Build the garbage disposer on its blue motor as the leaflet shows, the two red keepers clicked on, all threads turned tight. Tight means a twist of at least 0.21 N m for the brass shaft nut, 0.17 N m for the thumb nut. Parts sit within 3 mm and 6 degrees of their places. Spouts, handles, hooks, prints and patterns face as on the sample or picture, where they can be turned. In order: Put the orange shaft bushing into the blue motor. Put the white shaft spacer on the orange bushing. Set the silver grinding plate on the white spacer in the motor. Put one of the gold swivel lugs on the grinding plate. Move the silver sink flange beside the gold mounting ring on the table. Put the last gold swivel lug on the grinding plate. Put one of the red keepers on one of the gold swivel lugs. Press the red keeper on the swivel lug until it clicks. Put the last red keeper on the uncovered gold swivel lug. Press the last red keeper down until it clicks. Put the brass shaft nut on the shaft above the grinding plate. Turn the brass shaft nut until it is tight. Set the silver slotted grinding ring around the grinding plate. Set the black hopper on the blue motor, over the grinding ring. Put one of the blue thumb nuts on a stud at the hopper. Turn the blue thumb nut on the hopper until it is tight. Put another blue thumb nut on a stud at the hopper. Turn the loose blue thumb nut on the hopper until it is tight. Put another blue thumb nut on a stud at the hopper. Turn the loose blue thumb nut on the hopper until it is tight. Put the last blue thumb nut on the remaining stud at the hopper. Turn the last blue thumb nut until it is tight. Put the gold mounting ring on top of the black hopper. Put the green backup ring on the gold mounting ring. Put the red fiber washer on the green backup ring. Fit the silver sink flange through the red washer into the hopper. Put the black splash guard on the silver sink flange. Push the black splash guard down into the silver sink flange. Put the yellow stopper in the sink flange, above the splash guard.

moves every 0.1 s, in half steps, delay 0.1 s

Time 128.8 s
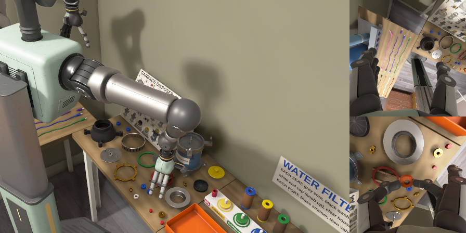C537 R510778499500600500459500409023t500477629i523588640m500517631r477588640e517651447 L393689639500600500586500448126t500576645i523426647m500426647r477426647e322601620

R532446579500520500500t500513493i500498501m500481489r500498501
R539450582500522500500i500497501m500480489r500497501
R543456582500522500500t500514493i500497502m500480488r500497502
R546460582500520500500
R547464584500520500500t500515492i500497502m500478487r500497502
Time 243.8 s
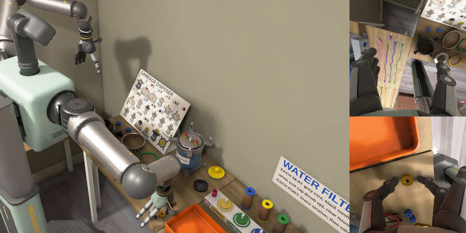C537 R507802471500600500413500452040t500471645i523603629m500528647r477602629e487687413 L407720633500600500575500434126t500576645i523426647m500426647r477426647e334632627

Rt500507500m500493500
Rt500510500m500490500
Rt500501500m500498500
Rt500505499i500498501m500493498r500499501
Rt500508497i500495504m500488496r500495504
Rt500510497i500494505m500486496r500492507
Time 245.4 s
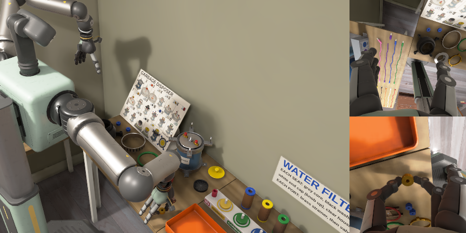C537 R508795472500600500413500452021t500479644i523585642m500519646r477588641e485687412 L407720633500600500575500434126t500576645i523426647m500426647r477426647e334633627

R516460585i500495502m500488496
R519458595r500498501
R517458596500496500500r500496502
R516456595500492500500r500495503
R516448592500490500500
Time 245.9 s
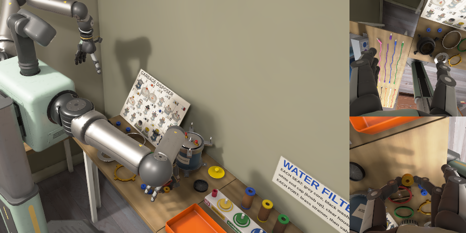C537 R512785494500600500413500451021t500479644i523578645m500518646r477586642e500686427 L408720633500600500575500434126t500576645i523426647m500426647r477426647e334633627

R516440587500490500500e545476578
R517430577500488500500e536470570
R517420567500488500500e527462564
R522418560500490500500e521452558
R531418559500490500500e516438558
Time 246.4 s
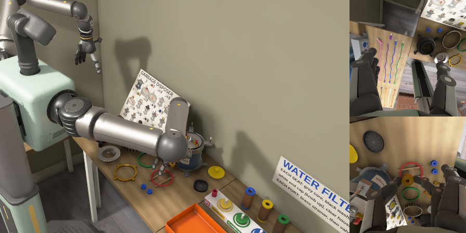C537 R518768516500600500419500442021t500479644i523578645m500518646r477582644e511679446 L407720633500600500575500434126t500576645i523426647m500426647r477426647e334632627

R540432565501490502500e512428571
R549450576500492500500e511434583
R554468584e511454598
R553484590500498500500e510474603
R547498584e506488601
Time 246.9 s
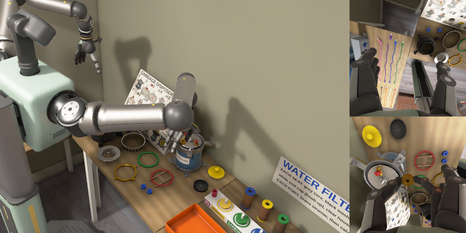C537 R530752535500600500423500436021t500479644i523578645m500518646r477582644e514663466 L407720633500600500575500434126t500576645i523426647m500426647r477426647e334632627

R539506572e501496587
R525512550
R512516526
R503516508
hold
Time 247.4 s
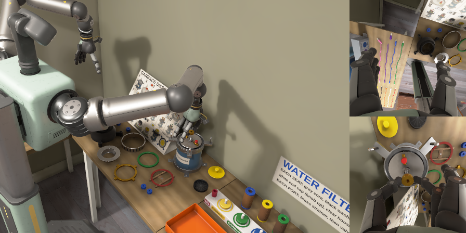C537 R539755552499600500423499436021t500479644i523578645m500518646r477582644e515662486 L407720634500600500575500434126t500576645i523426647m500426647r477426647e334632627

hold
hold
hold
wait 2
R498498497
hold
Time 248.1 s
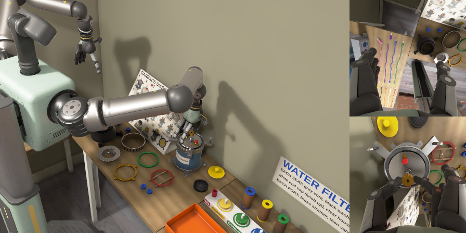C537 R540756552500600500423500436021t500479644i523578645m500518646r477582644e515663486 L407720633500600500575500434126t500576645i523426647m500426647r477426647e334632627

hold
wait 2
R500502500499500503500
R500506500
R500508500498500504500
R500508500
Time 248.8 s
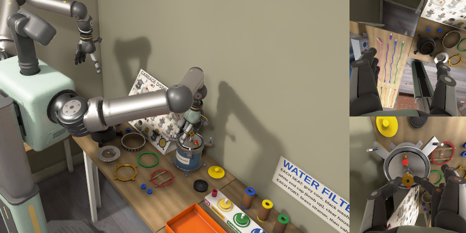C537 R540757552498600500423499436021t500479644i523578645m500518646r477582644e515664487 L407720633500600500575500434126t500576645i523426647m500426647r477426647e334632627

R497506499
R497506499
R499506498
R499508498
R496508498
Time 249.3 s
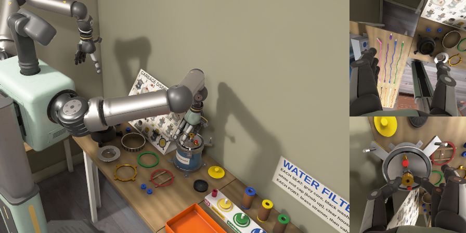C537 R540759553497600499423497436021t500479644i523578645m500518646r477582644e515665488 L407720633500600500575500434126t500576645i523426647m500426647r477426647e334632627

R497504499
R499500498
hold
hold
Rt500504499m500494498
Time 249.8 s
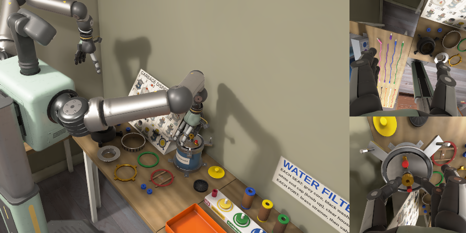C537 R540761553497600499423497436023t500479645i523578645m500520647r477582644e515666488 L407720633500600500575500434126t500576645i523426647m500426647r477426647e334632627

Rt500501500m500500501
Rt500499500m500501500
hold
Rt500499499m500501499
Rt500499500
Rt500497500m500503500
Rm500502500
Ri500505498m500502500r500504498
Ri500514492m500502500r500511493
Rt500499500i500517491r500515490
Ri500516490r500514490
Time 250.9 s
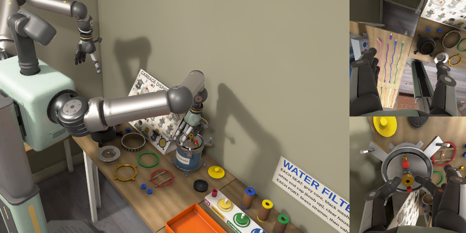C537 R540761552497600499423497436031t500475645i523589639m500524646r477590639e515666488 L407720633500600500575500434126t500576645i523426647m500426647r477426647e334632627

Ri500512491r500510492
Ri500505495r500507494
Ri500504496
R501498494502500499500i500503498
R505496485502500496500i500506495
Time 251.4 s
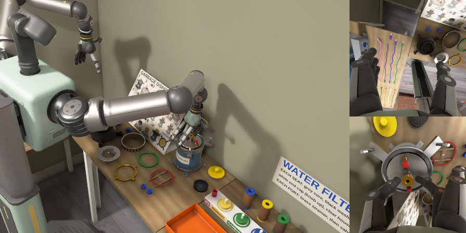C537 R540761552497600499423497436032t500475645i523597634m500524646r477601630e515666488 L407720633500600500575500434126t500576645i523426647m500426647r477426647e334632627

R514494489501500494500i500506494
R525496505i500503497
R518498517
R496500517i500504497
R481498519502500499500i500504496
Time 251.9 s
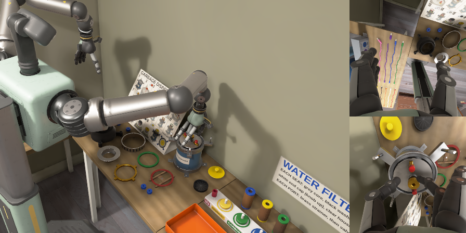C537 R544760553500600499423499436036t500475645i523600632m500528647r477602630e515666489 L408720633500600500575500434126t500576645i523426647m500426647r477426647e334632627

R477496524i500503497m500495499
R482496528i500501499m500493499
R491496530m500491499
R482498512m500490499
R458498472m500489498
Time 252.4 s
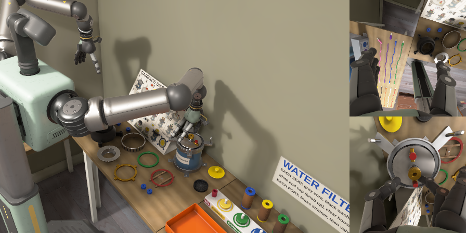C537 R541760559500600500423500436036t500475645i523603629m500529647r477602630e514666493 L407720633500600500575500434126t500576645i523426647m500426647r477426647e334632627

R460498452
R489496464m500501500e502496473
R514498477m500504501
R519500474
R513500468t500506499
